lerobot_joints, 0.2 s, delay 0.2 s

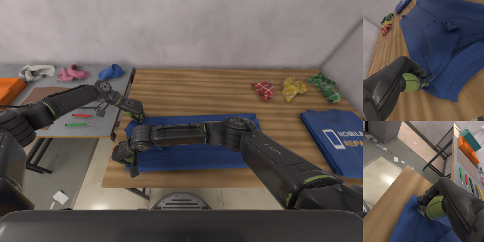R joints 57 -5 -93 87 55 -51 5, 289 226 797, 0 0 -100, 0 100 0, 0, tips 14 32 124, 21 45 124, 5 46 124, -13 48 122, -27 49 109. L joints 69 45 -90 69 120 -59 -82, 506 222 798, 0 0 -100, 0 100 0, 0, tips 16 -44 125, 22 -56 126, 4 -50 125, -12 -47 122, -28 -49 109. Torso joints 424. Base. Head 0 55. Camera 93 1 1382, 57 0 -82, 0 -100 0
{"right_j1.pos": 57.4, "right_j2.pos": -4.8, "right_j3.pos": -93.4, "right_j4.pos": 87.3, "right_j5.pos": 54.5, "right_j6.pos": -51.3, "right_j7.pos": 4.8, "right_grip.pos": 0, "right_thumb_x.pos": 14.5, "right_thumb_y.pos": 31.7, "right_thumb_z.pos": 123.6, "right_index_x.pos": 21.1, "right_index_y.pos": 45.4, "right_index_z.pos": 123.9, "right_middle_x.pos": 4.7, "right_middle_y.pos": 45.7, "right_middle_z.pos": 124.2, "right_ring_x.pos": -12.8, "right_ring_y.pos": 47.5, "right_ring_z.pos": 122.0, "right_little_x.pos": -27.2, "right_little_y.pos": 48.9, "right_little_z.pos": 109.4, "left_j1.pos": 68.6, "left_j2.pos": 44.6, "left_j3.pos": -89.9, "left_j4.pos": 68.9, "left_j5.pos": 119.8, "left_j6.pos": -59.1, "left_j7.pos": -81.5, "left_grip.pos": 0, "left_thumb_x.pos": 15.5, "left_thumb_y.pos": -44.1, "left_thumb_z.pos": 125.1, "left_index_x.pos": 22.3, "left_index_y.pos": -56.5, "left_index_z.pos": 126.1, "left_middle_x.pos": 3.7, "left_middle_y.pos": -49.8, "left_middle_z.pos": 125.4, "left_ring_x.pos": -12.2, "left_ring_y.pos": -46.7, "left_ring_z.pos": 121.8, "left_little_x.pos": -27.5, "left_little_y.pos": -49.3, "left_little_z.pos": 108.7, "t1.pos": 423.8, "forward.pos": 0.0, "left.pos": 0.0, "turn_left.pos": 0.0, "pan.pos": 0.0, "tilt.pos": 54.9}

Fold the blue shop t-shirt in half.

{"right_j1.pos": 57.4, "right_j2.pos": -4.5, "right_j3.pos": -93.3, "right_j4.pos": 87.8, "right_j5.pos": 54.5, "right_j6.pos": -51.5, "right_j7.pos": 5.0, "right_grip.pos": 0, "right_thumb_x.pos": 20.4, "right_thumb_y.pos": 72.7, "right_thumb_z.pos": 103.6, "right_index_x.pos": 17.7, "right_index_y.pos": 24.9, "right_index_z.pos": 113.0, "right_middle_x.pos": 5.0, "right_middle_y.pos": 35.6, "right_middle_z.pos": 118.4, "right_ring_x.pos": -12.8, "right_ring_y.pos": 47.4, "right_ring_z.pos": 122.0, "right_little_x.pos": -28.0, "right_little_y.pos": 49.7, "right_little_z.pos": 109.4, "left_j1.pos": 68.7, "left_j2.pos": 44.7, "left_j3.pos": -90.0, "left_j4.pos": 69.0, "left_j5.pos": 119.4, "left_j6.pos": -59.1, "left_j7.pos": -81.2, "left_grip.pos": 0, "left_thumb_x.pos": 20.9, "left_thumb_y.pos": -87.0, "left_thumb_z.pos": 99.8, "left_index_x.pos": 18.8, "left_index_y.pos": -31.8, "left_index_z.pos": 114.7, "left_middle_x.pos": 5.1, "left_middle_y.pos": -36.7, "left_middle_z.pos": 118.4, "left_ring_x.pos": -12.2, "left_ring_y.pos": -47.4, "left_ring_z.pos": 121.9, "left_little_x.pos": -27.0, "left_little_y.pos": -49.8, "left_little_z.pos": 108.7, "t1.pos": 423.5, "forward.pos": 0.0, "left.pos": 0.1, "turn_left.pos": 0.0, "pan.pos": 0.0, "tilt.pos": 55.0}
